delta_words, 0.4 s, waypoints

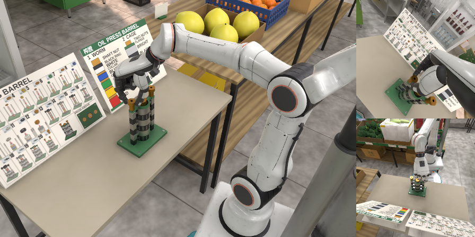R -123 723 881, 0 100 -2, -96 1 29, 10, tips 19 44 176, 22 87 178, 9 63 89, -14 60 80, -31 59 72. Base. Camera 959, 4 67 74, 100 -6 0

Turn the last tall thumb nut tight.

R right 1 down 1 tipaway 1 cw 24 close 10t506526492i505474491m500501500r500501500l501500500 B500500500
